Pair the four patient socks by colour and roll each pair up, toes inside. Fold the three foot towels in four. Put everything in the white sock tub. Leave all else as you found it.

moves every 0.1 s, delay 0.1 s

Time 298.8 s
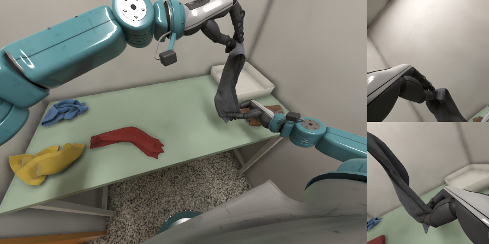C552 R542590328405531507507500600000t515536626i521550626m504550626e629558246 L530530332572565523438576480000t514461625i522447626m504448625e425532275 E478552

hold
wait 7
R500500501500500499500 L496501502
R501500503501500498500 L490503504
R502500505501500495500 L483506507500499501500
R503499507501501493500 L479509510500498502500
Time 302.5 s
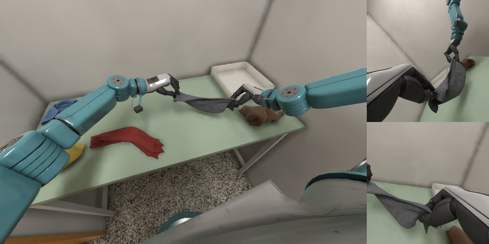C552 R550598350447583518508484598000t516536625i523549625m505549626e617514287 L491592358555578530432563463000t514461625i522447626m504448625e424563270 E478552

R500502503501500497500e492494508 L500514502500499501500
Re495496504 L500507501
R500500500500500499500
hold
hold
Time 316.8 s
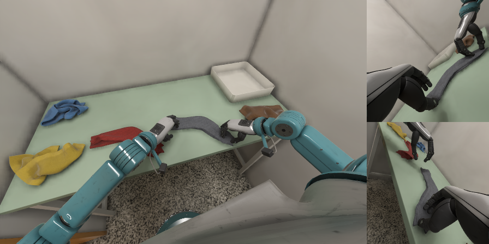C552 R547620319492599506423490563024t515527625i521566626m504567626e614585246 L489609320523586545460550423030t515476624i521431625m504431625e418601231 E478552

R500502500
R500502500
hold
Rt499499500
hold
R500502500
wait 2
Ri500498500m500499500
Rt500505500i500493500m500494500
hold
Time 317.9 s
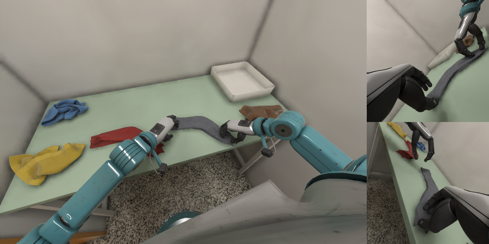C552 R547620319492599506423490563023t515527624i521565626m504566626e614585246 L489609320523586545460550423030t515476624i521431625m504431625e418601231 E478552

Ri500493499m500494499
R500502500t500504500i500493499m500494499
Rt500504500i500494500m500494500
R500503500t500504500i500495500
Rt500504500i500494500m500495500
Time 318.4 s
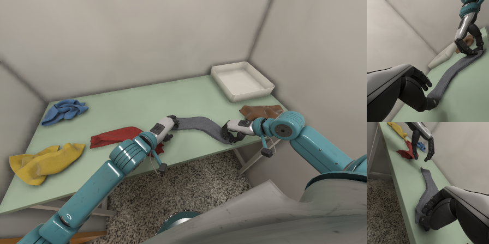C552 R547620319492599506423490563007t515534624i521555626m504556625e614585246 L489609320523586545460550423030t515476624i521431625m504431625e418601231 E478552

R500502500t500504500i500494499m500494500
Rt500505500i500493498m500494500
Rt500506500m501494500
Rt500504499i500497499m501498499
Rt501512496i499492497m501495497
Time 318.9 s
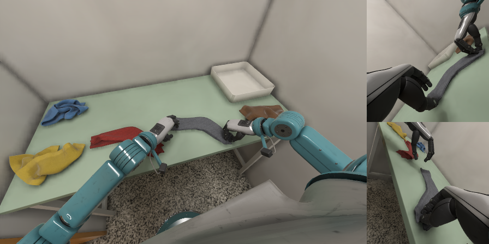C552 R547620319492599507423489563000t515536626i521550626m504551627e614585246 L489609320523586545460550423030t515476624i521431625m504431625e418601231 E478552

Rt501520493i498487495m500492496
Rt502523491i498484493m500491496
hold
hold
hold
hold
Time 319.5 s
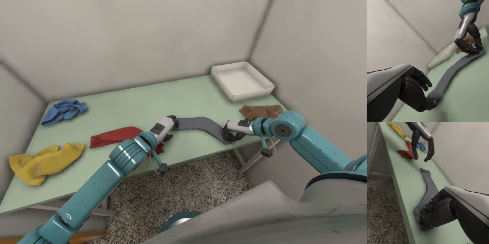C552 R547620319492599507423490563000t515538625i522549625m503549625e614585246 L489609320523586545460550423030t515476624i521431625m504431625e418601231 E478552

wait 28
R500499501498500498500
R499498501497500496500
R498495502495500494500
R497492503493500492500t502523491
R496490505491500491500
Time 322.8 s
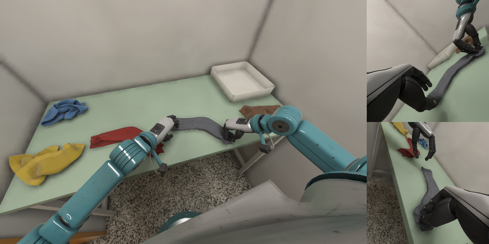C552 R545620323499600501423498564000t515538625i522549625m503549625e612586254 L487610325523586544460550424030t515476624i521431625m504431625e416602236 E478552

R496490505491500489500
R495492505491500489500
R494493505490501489500
R494494506490501489500
R494495507491500488500
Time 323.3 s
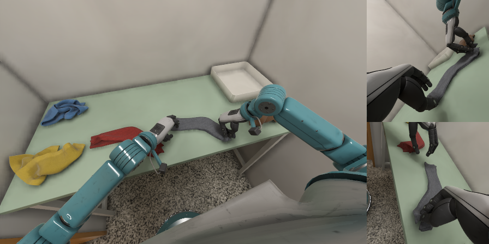C552 R545614321518597484425524562000t515538625i522549625m503549625e613580273 L489609320523586545460550423030t515476624i521431625m504431625e418601231 E478552

R492496506491499489500
R491497506490500489500
R491498507490500489500e474501530
R492500507491500489500e477495529
R492501507491500489500e479492527
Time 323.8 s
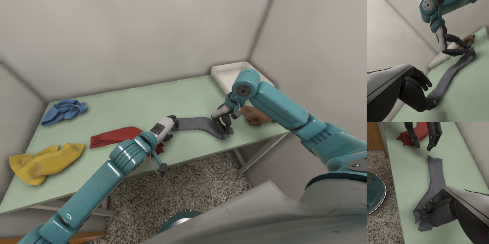C552 R542613324538587468433549555000t515538625i522549625m503548625e600580291 L489609320523586545460550423030t515476624i521431625m504431625e418601231 E478552

R492503506491500489500e478493525
R492504506491500489500e477493523
R493505506491500489500e477493520
R493505506491500490500e478492518
R494506505492499491500e480492516
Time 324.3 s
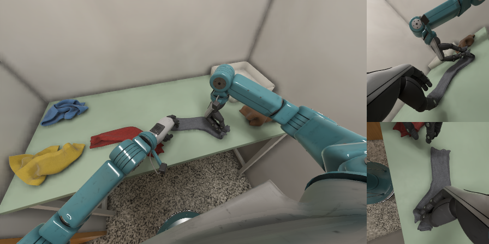C552 R537615330554571454446571545000t515538625i522549625m503548625e587578307 L487610325523586544460550424030t515476624i521431625m504431625e416602236 E478552

R495505504494499493500e485493512
R497503503497500495500e490495508
R498502501
hold
R500500500500500500500
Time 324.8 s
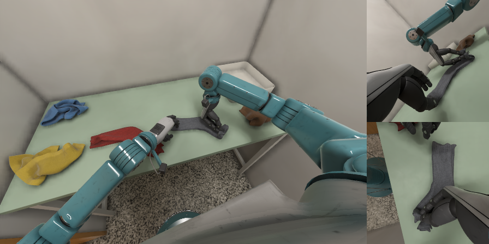C552 R535617332560562449453579540000t515538625i522549625m503548625e580575312 L487610324524586544460550424030t515476624i521431625m504431625e416602236 E478552

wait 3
R498500502
R496501504e497495504
R495501504e497492505
R496500504e497493505
R497500502 L500500500
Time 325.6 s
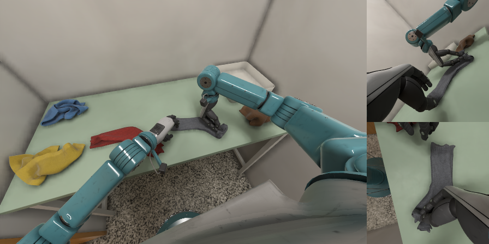C552 R534617333561561449453579540000t515538625i522549625m503548625e579573314 L487610325524586544460550424030t515476624i521431625m504431625e416602236 E478552

hold
hold
hold
R501499500t502519493i497488495m501495497
Rt501508497i498499499m501504499e503495502
R501498499t500495499i500513501m501514500
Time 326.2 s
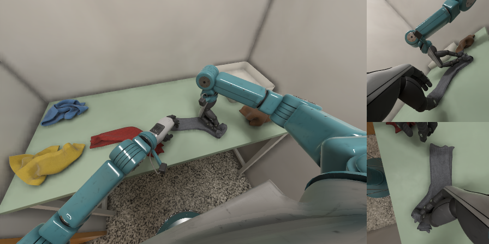C552 R535615329561562450452579539000t515538625i522549625m503549625e580571311 L489609320523586545460550423030t515476624i521431625m504431625e418601231 E478552

R501497499t501490500i501516501m501515500e504492502
R502497498t501488500i501519500m500513500e504492502
R502497499t500493500i500508499m500506500e504492502
R501498499t500498500m500502500e503494502
R501498499i500498499e503494502
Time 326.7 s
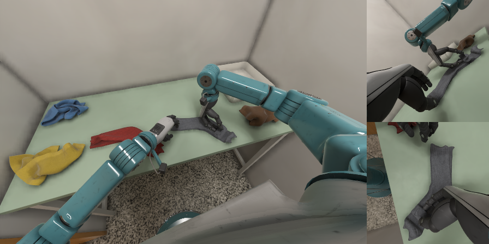C552 R536614329561562450452579539023t515528624i522567626m504566625e582568312 L489609320523586545460550423030t515476624i521431625m504431625e418601231 E478552

Ri500499500
hold
hold
hold
R496497504501500502500
R492494507502500503500e498493504
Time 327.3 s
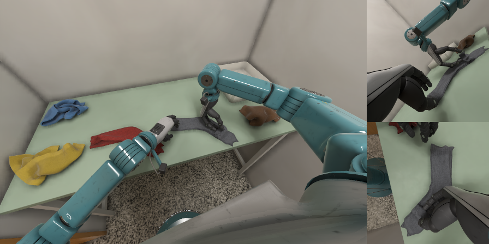C552 R534615333560562450453579540023t515528624i521566625m504566625e581567316 L487610325524586544460550424030t515476624i521431625m504431625e416602236 E478552

R489491509505500506500e501488505
R490489508506500508500e505489502
R494488505507500509500
R499488501508500510500
R501490499509500510500
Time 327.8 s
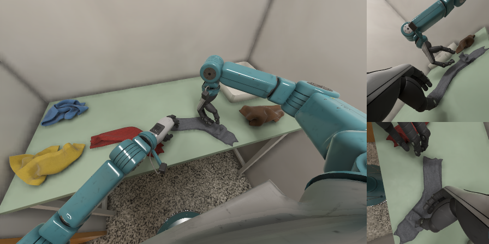C552 R531609332552574457443568546023t515528624i521566625m504566625e584562313 L489609320523586545460550423030t515476624i521431625m504431625e418601231 E478552

R502490498509501510500
R502491498508501510500
R503492498508500510500
R504495497508500510500
R504497497507500509500
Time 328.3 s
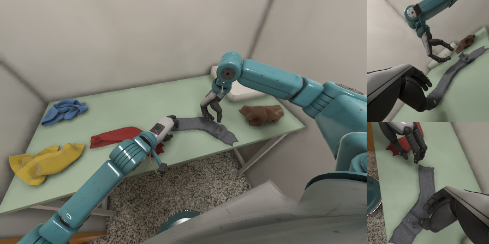C552 R532605332537588470432548556022t515528624i521566625m504566625e596559308 L489609320523586545460550423030t515476624i521431625m504431625e418601231 E478552

R503498498505500507500
R502499498503500504500
R501499499502500502500
hold
hold
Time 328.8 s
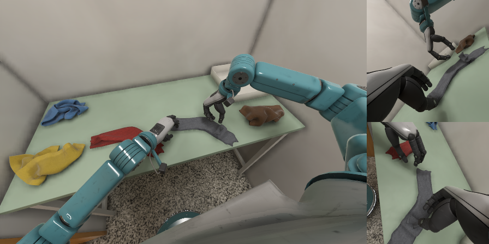C552 R532604331529593476428537559022t515528624i521566625m504566625e603557303 L489609320523586545460550423030t515476624i521431625m504431625e418601231 E478552

R504501498501500502500t500499500i500501500m500501500
R507501495503500504500
R512501492506500507500
R516502489507500509500
R520504486509500511500
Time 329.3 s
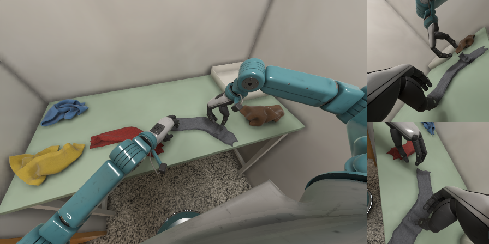C552 R536605329522596482426528561024t515527624i521567625m504567625e609554298 L489609320523586545460550423030t515476624i521431625m504431625e418601231 E478552

R522507483510501512500
R524511480511501513500
R524515480511500513500
R519520483509499511500
R513524488506499508500
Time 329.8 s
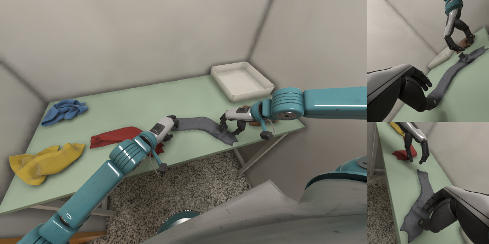C552 R547611321501600500423500564024t515527624i521567625m504567625e625534279 L489609320523586545460550423030t515476624i521431625m504431625e418601231 E478552

R506524493
R502519497501500502500
R500511499
hold
hold
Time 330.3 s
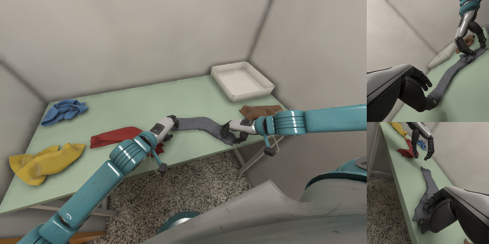C552 R549620318494600504423493564024t515527624i521567625m504567625e626533277 L489609320523586545460550423030t515476624i521431625m504431625e418601231 E478552

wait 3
R500501500
hold
R500501500
R500501500
R500502500
hold
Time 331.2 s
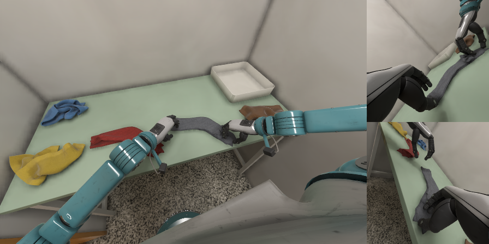C552 R549620318494600504423493564024t515527624i521567625m504567625e626533277 L489609320523586545460550423030t515476624i521431625m504431625e418601231 E478552

R500501500
hold
R500501500
hold
R500501500
R500501500
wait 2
Rt500499500
R499501501t500505500i500495500m500496500
R498501502
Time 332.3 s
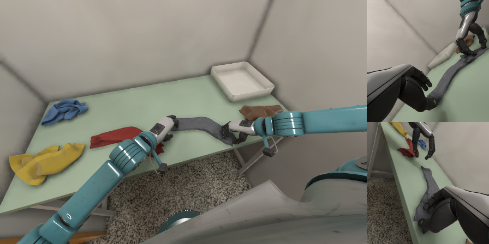C552 R549621318495600504423493564024t515527624i521566625m504567625e626534278 L489609320523586545460550423030t515476624i521431625m504431625e418601231 E478552

R498501502i500495500m500496500
R498501503t500505500i500494500m500495500
R498501503i500494500
R498501503t500504500i500494500m500495500
R498501503t500505500i500494500m500495500
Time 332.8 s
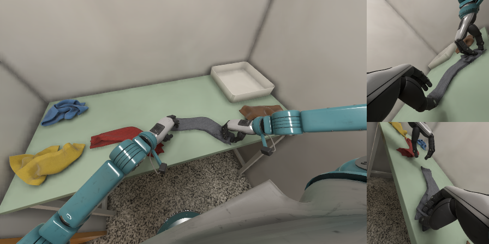C552 R548621319495600504423493564010t515534624i521558626m504560625e625535278 L489609320523586545460550423030t515476624i521431625m504431625e418601231 E478552

R497501503t500505500i500494500m500495500
Rt500505500i500493499m500495500
Rt500506500i500493498m500495500
R500502501t500506499m500495500
Rm500495500
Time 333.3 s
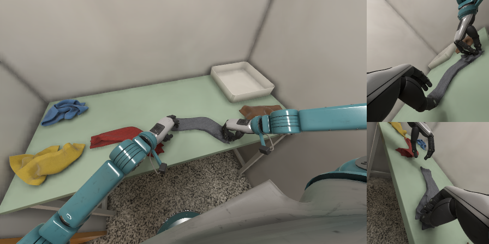C552 R547621320494600504423493564000t515538626i522551626m504552626e625536279 L489609320523586545460550423030t515476624i521431625m504431625e418601231 E478552

Ri499497499m500499499
Rt501513496i498492497m500498498
Rt502520493i498488495m501495497
R500501501t503525491i498484494m501494497
hold
Rm500494497
Rt503524490
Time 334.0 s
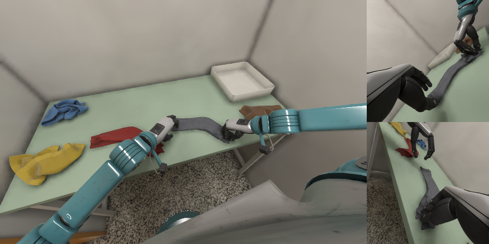C552 R547621320494600504423493564000t514539626i520551626m504550625e625536279 L489609320523586545460550423030t515476624i521431625m504431625e418601231 E478552

R500499500
R500496502499500498500
R500492503497500496500
R497487504495500493500
R495485505493499491500
R492487507491499489500
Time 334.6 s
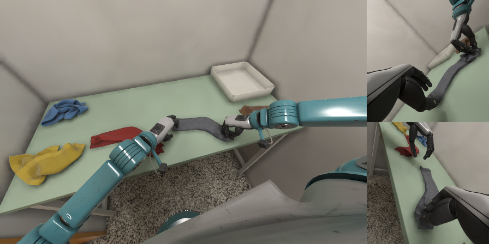C552 R547617321502600499423502564000t514538625i520550626m504549625e625536280 L489609320523586545460550423030t515476624i521431625m504431625e418601231 E478552

R490490509490500488500
R487493510490500488500
R484496512491500489500
R481500515492500491500
R480505516495500493500
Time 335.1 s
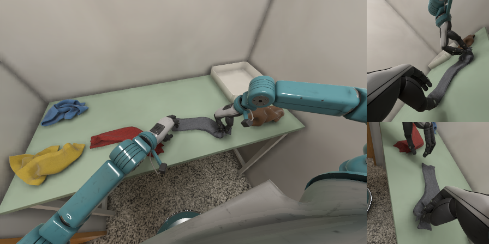C552 R541613325522596482426528561000t514538625i520550626m504549625e617550291 L489609320523586545460550423030t515476624i521431625m504431625e418601231 E478552

R485508513500500499500
R491510508504500504500
R497510503506500507500
R499508501506500507500
R500504500504500505500
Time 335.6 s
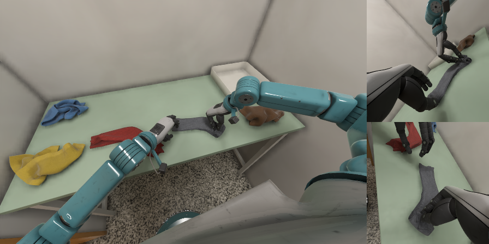C552 R535617330519597484425525561000t514538625i520550626m504549625e610558296 L489609320523586545460550423030t515476624i521431625m504431625e418601231 E478552

hold
hold
R498501502501500501500
R495501504503501503500
R494501505503501504500
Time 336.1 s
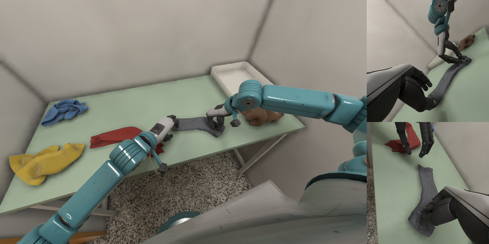C552 R534618331515598488424519562000t514538625i520550626m504549625e612557294 L489609320523586545460550423030t515476624i521431625m504431625e418601231 E478552

R494501504503500503500
R496501502502500502500
hold
hold
hold
R500501501
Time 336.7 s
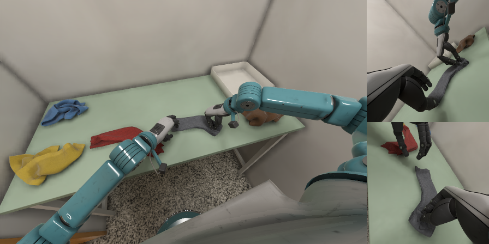C552 R532618332511599491424514563000t514538625i520550626m504549625e612558294 L489609320523586545460550423030t515476624i521431625m504431625e418601231 E478552

hold
R500502500
hold
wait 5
Rt503522492i500487495m500496498
R499500501t502509496i501500499m500504499
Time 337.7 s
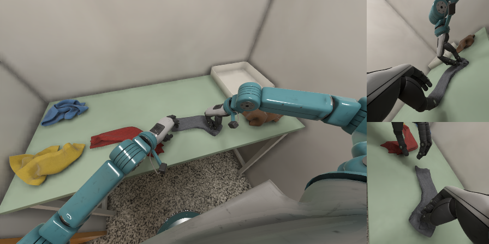C552 R532618332511599491424514563000t514538625i520550626m504549625e612558294 L489609320523586545460550423030t515476624i521431625m504431625e418601231 E478552

Rt501495498i500511500m500513500
R498500502t501490499i500515500m500515501
R497500502t501488500i499516499m500512501
R497500502t501489501i500509500
R498500502t501493500i499502500m500502500
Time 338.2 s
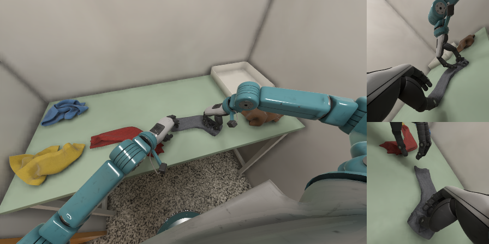C552 R531618333511599491424514563021t515529624i521565625m504565625e611559295 L489609320523586545460550423030t515476624i521431625m504431625e418601231 E478552

R498500502i500499500
R498500502
Rt500502500
Rt500503500
Rt500504500
hold
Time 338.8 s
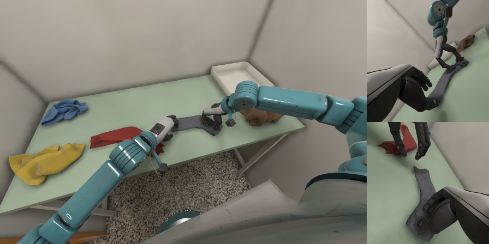C552 R530618334511599491424514563024t516526624i521566625m504566625e610559295 L489609320523586545460550423030t515476624i521431625m504431625e418601231 E478552

hold
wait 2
R497500502
R494499505
R491496507
R490492508501500501500
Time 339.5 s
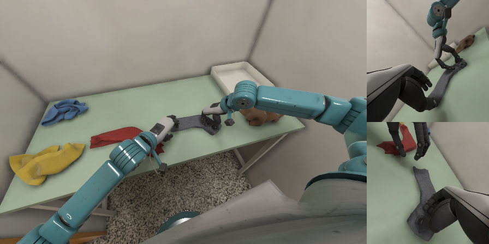C552 R529618335511599491424514563022t516528624i521566625m504566625e609560296 L489609320523586545460550423030t515476624i521431625m504431625e418601231 E478552

R492488506502500503500
R495484504504500505500
R501483499505500505500
R506485495504499505500
R508489494503500505500
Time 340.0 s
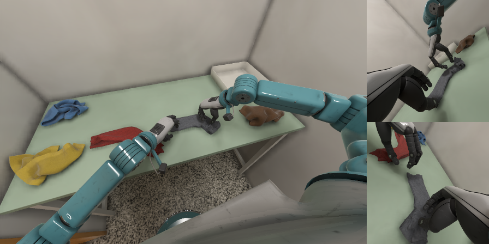C552 R526612337505600496423507564022t516528624i521566625m504566625e609559296 L489609320523586545460550423030t515476624i521431625m504431625e418601231 E478552

R507493494503500504500
R504496496
hold
hold
hold
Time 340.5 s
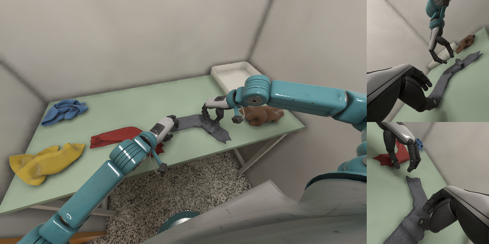C552 R528608335500600500423500563022t516528624i521566625m504566625e615554293 L489609320523586545460550423030t515476624i521431625m504431625e418601231 E478552

Lt504498500i500495501m500499500
Lt529484497i501477500m500488503
Lt547465485i503449490m500457502
Lt545448468i504443480m500439492
Lt519441457i504456477m500439478
Lt493451462i503475480
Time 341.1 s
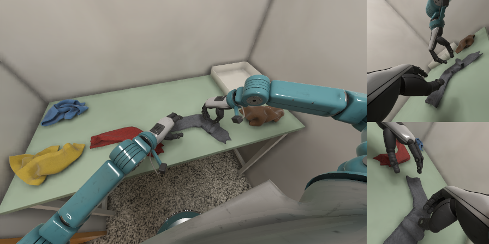C552 R528608335500600500423500563022t516528624i521566625m504566625e614554293 L489609320523586545460550423043t563444611i524383617m504389628e418601231 E478552

Lt490474479
Lt493493496i499499499m500497497
Lt499508507i493522519m500522513
Lt493522514i490554529m500569515
Lt482535512i493580522m501595481
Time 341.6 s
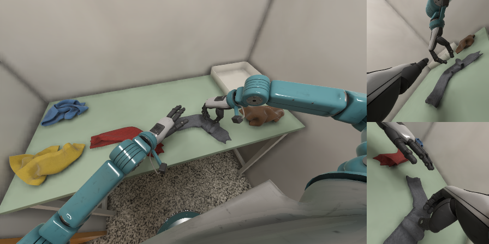C552 R528608335500600500423500563022t516528624i521566625m504566625e614554293 L489609320523586545460550423024t561400578i524364605m504359613e418601231 E478552

Lt469542501i497565508m502574454
Lt470536492i501542496m501532455
Lt480523494i501516497
Lt492510496i500507498m501501494
Lt498502499i500504499m501500498
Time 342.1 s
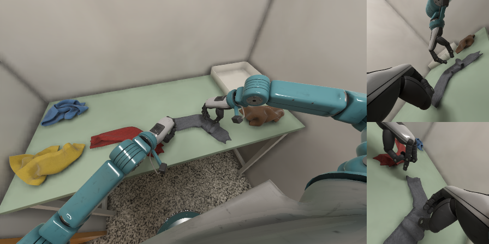C552 R528608335500600500423500563022t516528624i521566625m504566625e614554293 L489609320523586545460550423000t525451582i517449625m505456577e418601231 E478552

R503499498499502499500i500498500 L503500500500501500500t498502498i500502500
R507499494498504498500t500506499i500495499m500498500 L507500499501503500500m500500499
R513499489497506497500t500501500i500498500m500499500 L514500498502505499500
R519499483497508497500t500507498i500495498m500497499 L521501498503508498500
R525502478499508499500t499497501i500503500m500501500 L527501498503511497500
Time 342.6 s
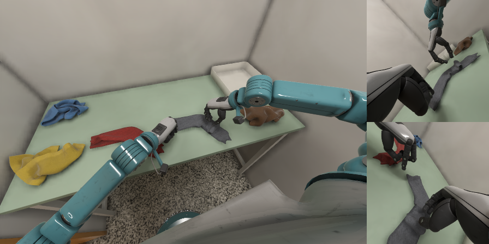C552 R531608333503600498426503567017t516531624i521562625m504565625e616552291 L492609320525586545458551425000t522456580i517453624m506456575e419601232 E478552

R528508473503505503500m500501500 L530500497504513496500
R524515474505502506500i500504501 L531501497504513496500
R516521481506500506500 L529501497504512497500
R509524489504499504500 L524501498503510498500
R504521495502499502500 L517501499502507498500
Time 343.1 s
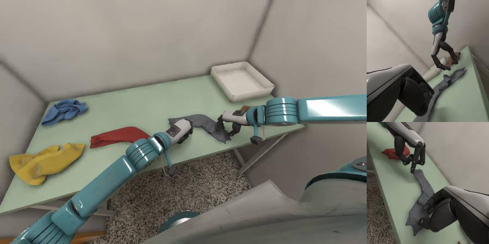C552 R543613322497600503432496573021t515529624i521565625m504565625e624537281 L508609319539581544446559440000t522456580i517453624m506456575e421598238 E478552

R501514498501500501500 L510500499502504498500
L505500499501502499500
hold
L500500500
hold
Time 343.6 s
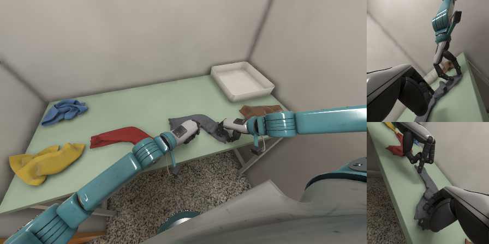C552 R544619320495600505431493572021t515529624i521565625m504565625e624538281 L513610318544579543443561445000t522456580i517453624m506456575e421597240 E478552

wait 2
R500501500
hold
R500501500
R500501500
R500502500
R500502500
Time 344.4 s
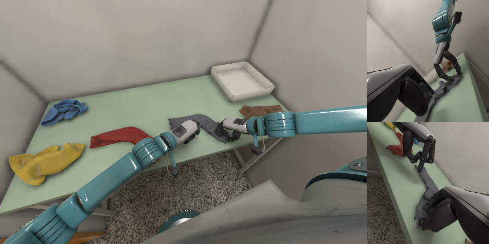C552 R544620320495600505431493572021t515529624i521565625m504565625e624538281 L513610318544579543443561445000t522456580i517453624m506456575e421597240 E478552

R500502500
R500502500
R500502500
hold
R500501500
hold
Rt501500500
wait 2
Rt500505500i500496500m500496500
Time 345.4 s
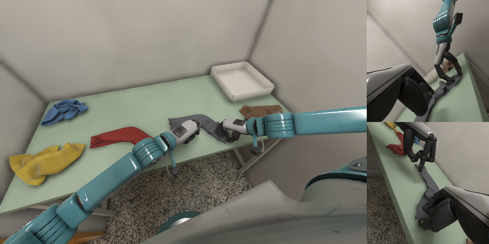C552 R544621320495600505431493572021t515529624i521565625m504565625e624539281 L513610318544579543443561445000t522456580i517453624m506456575e421597240 E478552

R499501501
R498501502t500505500i500496500m500496500
R498501503t500505500i500495500m500496500
R498501503t500505500m500496500
R498501503t500505500i500495500m500496500
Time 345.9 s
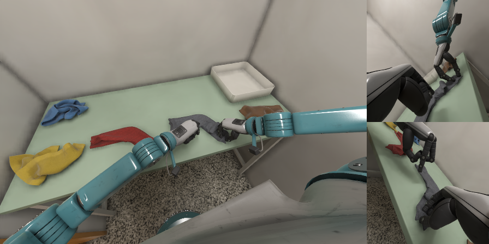C552 R543621321495600505431493572010t515534625i521559625m504559625e624540281 L513610318544579543443561445000t522456580i517453624m506456575e421597240 E478552

R498501503t500505500i500495500m500496500
R498501503t500505500i500495500m500496500
Rt500506500i500495500m500496500
Rt500507499i500494499m500495500
R500501501t500507499i500494499m500495500
